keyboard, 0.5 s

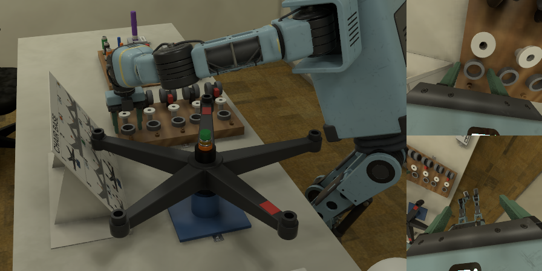R 174 349 1695, 0 100 0, 51 0 86, 110. L -234 787 1359, 1 100 0, 95 -1 30, 61. Base. Camera 803, 0 52 86, 100 0 0

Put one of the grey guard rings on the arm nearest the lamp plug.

L> x23
